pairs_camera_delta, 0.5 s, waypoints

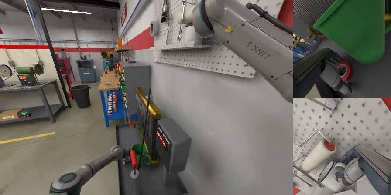R 233 -275 425, -12 -34 93, 99 -4 12, 34, tips 15 23 122, 21 71 123, 4 72 123, -12 73 120, -27 74 108. L -156 509 866, -1 92 40, -31 38 -87, 76, tips 15 -2 122, 21 -93 121, 4 -93 123, -12 -93 119, -28 -93 103. Head 11 23. Camera 821, 0 -92 -39

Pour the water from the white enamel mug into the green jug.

R: position x=+0 y=+0 z=+0 grip=-19 thumb thumb_x=+0 thumb_y=+9 thumb_z=+0 index index_x=+0 index_y=-10 index_z=+0 middle middle_x=+0 middle_y=-10 middle_z=+0 ring ring_x=+0 ring_y=-12 ring_z=+0 little little_x=+0 little_y=-8 little_z=+0 | L: position x=-5 y=-46 z=-28 rotation rx=-1.3 ry=+0.9 rz=+0.4 grip=+1 thumb thumb_x=+0 thumb_y=+1 thumb_z=+0 index index_x=+0 index_y=-1 index_z=+0 middle middle_x=+0 middle_y=+0 middle_z=+0 ring ring_x=+0 ring_y=+0 ring_z=+0 little little_x=+0 little_y=+0 little_z=+0 | head pan=+0.0 tilt=-0.1
